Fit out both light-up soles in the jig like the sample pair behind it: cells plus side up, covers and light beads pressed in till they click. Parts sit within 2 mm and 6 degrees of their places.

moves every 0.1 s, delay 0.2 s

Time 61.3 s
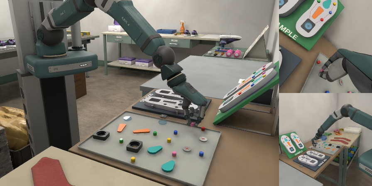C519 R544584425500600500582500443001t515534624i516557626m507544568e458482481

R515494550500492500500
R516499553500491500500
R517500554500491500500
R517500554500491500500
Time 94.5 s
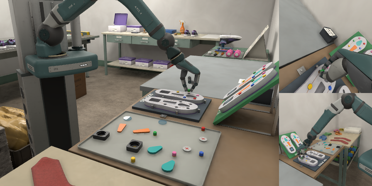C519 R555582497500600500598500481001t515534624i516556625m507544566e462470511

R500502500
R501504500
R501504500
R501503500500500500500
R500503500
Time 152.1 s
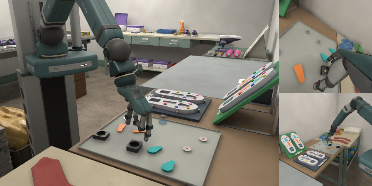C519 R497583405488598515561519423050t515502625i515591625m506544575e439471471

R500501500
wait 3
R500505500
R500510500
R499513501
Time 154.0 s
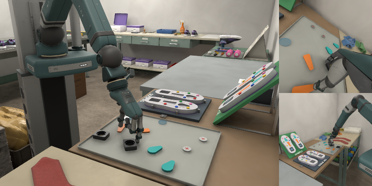C519 R491588412488598515561519423050t515502625i515591625m506544575e437469473

hold
R500500500
hold
R499499500500501500500t500503500i500495500
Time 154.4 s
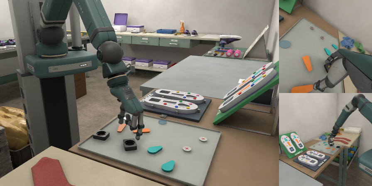C519 R491586412488598515561519423050t515502625i515591625m506544575e437468473

R500498497500503498500
R500496494499506496500t500503500i500495500
R499496490499509494500t500503500i500498500
R498497488499512492500t500503500
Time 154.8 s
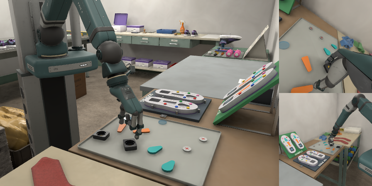C519 R491585411491599515559517421045t515504625i515587625m506544575e436467473

R499499486499514491500i500495500m500500499
R499500486498514490500t501511500i501487500m500500497
R498500486498514490500t500503500i500496500m500500499
R498501486498514489500t500499500i500505500m500500501
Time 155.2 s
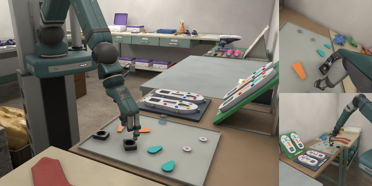C519 R491584405506599513545509411038t515509625i515581625m506544573e435467472

R499501486499513489500
R499501487499512490500
R498502489499510492500
R498503492499507493500
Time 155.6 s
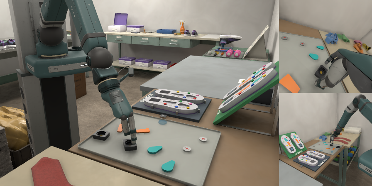C519 R492584399524597509526502404041t515508625i515585625m506544574e434469470

hold
hold
R500500500500500500500
hold
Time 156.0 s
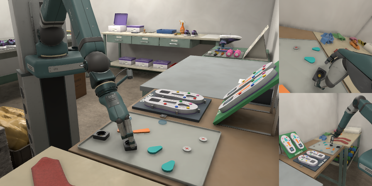C519 R492585397529595507522500402041t515508625i515585625m506544574e434470469

hold
R499505503t500503500i500496500
R499510505500500499500
R500513505t500503500
R500511502t500502500i500497500
R500507500t501513499i501486499m500500498
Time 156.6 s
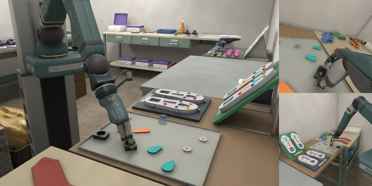C519 R491588399530595507522500402037t515511625i515582625m506544574e435471468

Rt500502500i500496500m499500500
Rt500499500i500503500m500500501
Rt499495500i499508500m500500501
Rt500503500i500497500
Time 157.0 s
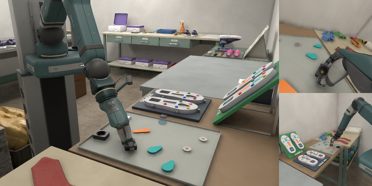C519 R491590399530595507522500402030t515515625i516577625m506544574e435472468

Rt500505500i500495500
Rt500506500
Rt500505500i500495500
Rt500501500i500495500
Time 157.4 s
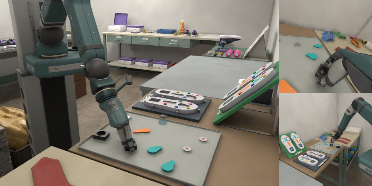C519 R491590399530595507522500402026t515518625i515575625m506544574e435472468

Rt500503499i500497499
Rt500507499i500494499m500500497
Rt501509499i501494499
Rt501509499i501492499m500500497
Rm500500497
Rt500508499m500500497
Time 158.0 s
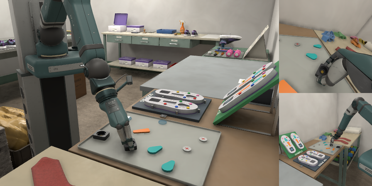C519 R491590399530595507522500402024t515519625i515574625m506544572e435472468

Rm500500497
hold
R500499500m500500497
R500491501
R501480503
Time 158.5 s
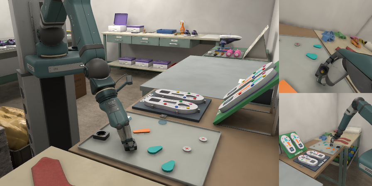C519 R491590399530595507522500402024t515519625i516574625m506544568e435472468

R505474515500497501500m500500497
R511475531500494502500
R517483544500491502500
R520493551501489502500m500501499
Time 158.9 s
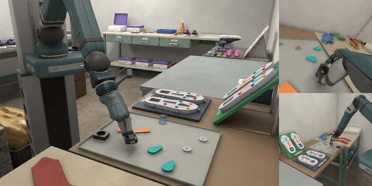C519 R493582403529595507524500403024t515519625i516574625m506544564e433465474

R521499554501488502500
R521500554501488502500
R522499555501488502500
R522500556501487502500
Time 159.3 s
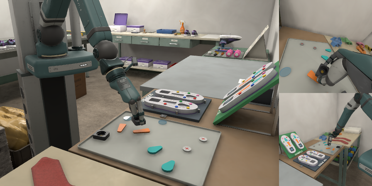C519 R500579423525596512539501408025t515519625i516574625m506545563e436460483

R522500555500486502500
R522500555500486502500
R522499556500486502500
R522500556501486502500
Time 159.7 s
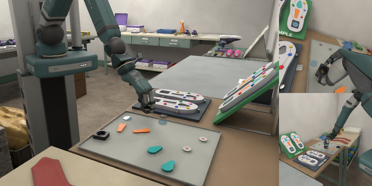C519 R507579445519597515555502416025t515519625i516574625m506545563e439457492

R522500556500486502500
R522500556500486502500
R522500557500485502500
R522500557500485502500
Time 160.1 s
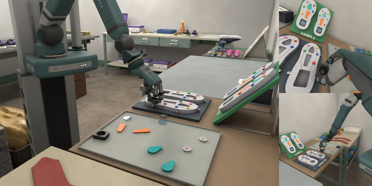C519 R516579467513597518570504429025t515519625i516574625m506545563e442455500

R522500556500486502500
R521500555500486502500
R518502547500488501500
R514505537500491501500
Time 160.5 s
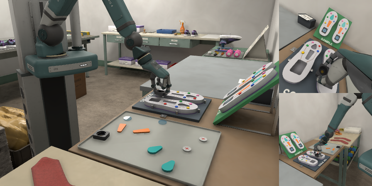C519 R524580492505598520585507447025t515519625i516574625m506545563e446456509

R508505522500495501500
R503502510500498500500
R500500503
Rt501508499
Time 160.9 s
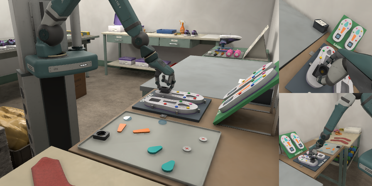C519 R528581502502598519589507455025t515519625i516574625m506545563e449457512

hold
hold
R501501500
R501503501
R501505501
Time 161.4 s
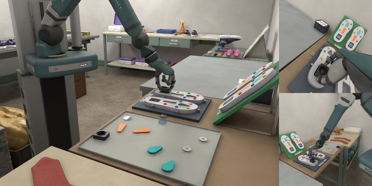C519 R528581502502598520589507455025t515519625i516574625m506545563e449457512

R501506500
R502504500
R503502501500500499500
R501500501500500498500
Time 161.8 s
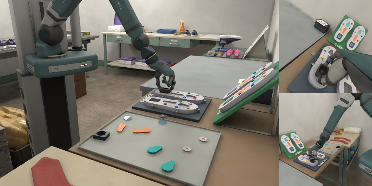C519 R529583502502598520589507455025t515519625i516574625m506545563e450459512

R499501501499500496500
R499502500499500495500
R499502500499500495500
R499501500
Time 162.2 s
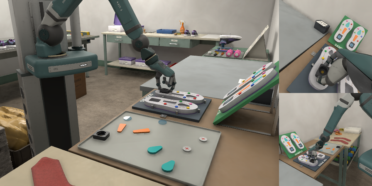C519 R529584503506598519589503455025t515519625i515573625m506545563e450459512

R499501500
hold
hold
hold
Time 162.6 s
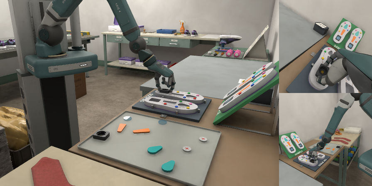C519 R529584503510598518589500455025t515519625i515573625m506545563e450459512

Rt501504499i500496499
Rt500499500i500499500
Rt500498500i500502500
Rt500495500i500504500
Rt500493500i500507500m500499503
